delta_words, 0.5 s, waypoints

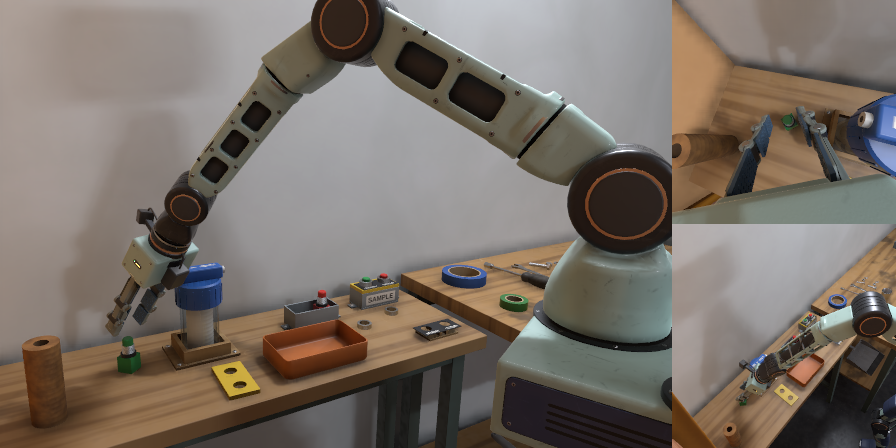R -350 400 878, -49 83 27, 50 1 87, 45. Camera 505, 1 24 97, 100 -3 0

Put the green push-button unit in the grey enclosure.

R left 2 down 41 away 5 cw 1
